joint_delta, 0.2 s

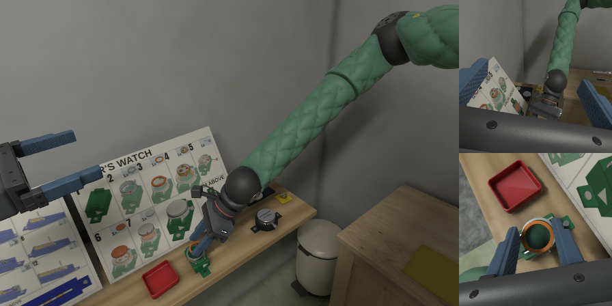R joints 86 23 -123 111 -137 19 37, 619 143 66, 12 68 -73, 98 -17 0, 40. L joints 3 34 16 130 -72 69 -51, 578 289 412, 33 -94 -7, -93 -31 -20, 110. Torso joints 840. Camera 162 190 588, 81 -30 -51, -41 -91 -11

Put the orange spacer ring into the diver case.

R484495506488493502497496 L500500499501499500501500
